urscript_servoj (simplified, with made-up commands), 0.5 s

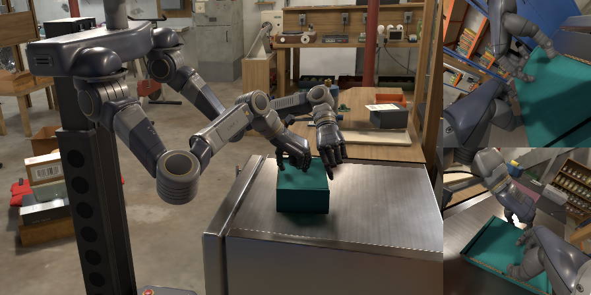R joints 28 65 -76 98 43 -76 64, 523 -11 935, -6 26 -96, 100 9 -4, 28, tips 15 18 124, 16 78 126, 6 44 71, -10 40 63, -21 39 58. L joints -1 52 -6 55 53 -84 -81, 626 14 912, 25 -23 -94, -1 97 -24, 18, tips 17 -24 124, 15 -70 126, 7 -43 74, -10 -40 66, -21 -39 59. Torso joints 561. Base. Camera 630 -1154 1438, -25 90 -36, 97 25 -5
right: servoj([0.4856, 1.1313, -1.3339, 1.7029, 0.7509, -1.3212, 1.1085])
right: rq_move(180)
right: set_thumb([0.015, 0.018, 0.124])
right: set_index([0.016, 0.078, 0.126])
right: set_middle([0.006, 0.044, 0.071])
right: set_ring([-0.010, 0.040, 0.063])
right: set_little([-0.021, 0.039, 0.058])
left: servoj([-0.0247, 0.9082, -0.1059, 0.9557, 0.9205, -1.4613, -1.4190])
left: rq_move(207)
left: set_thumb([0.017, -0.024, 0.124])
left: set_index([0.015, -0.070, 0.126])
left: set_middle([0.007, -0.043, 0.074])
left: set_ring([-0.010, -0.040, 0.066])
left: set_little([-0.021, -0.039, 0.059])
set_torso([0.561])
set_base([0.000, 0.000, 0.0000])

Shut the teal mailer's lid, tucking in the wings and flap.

right: servoj([0.4794, 1.1219, -1.3397, 1.6776, 0.7232, -1.2872, 1.0972])
right: rq_move(148)
right: set_thumb([0.015, 0.010, 0.124])
right: set_index([0.014, 0.089, 0.125])
right: set_middle([0.006, 0.044, 0.074])
right: set_ring([-0.010, 0.040, 0.065])
right: set_little([-0.021, 0.039, 0.059])
left: servoj([-0.0248, 0.9086, -0.1055, 0.9543, 0.9197, -1.4584, -1.4192])
left: set_thumb([0.015, -0.024, 0.124])
left: set_index([0.015, -0.070, 0.125])
left: set_little([-0.022, -0.039, 0.060])
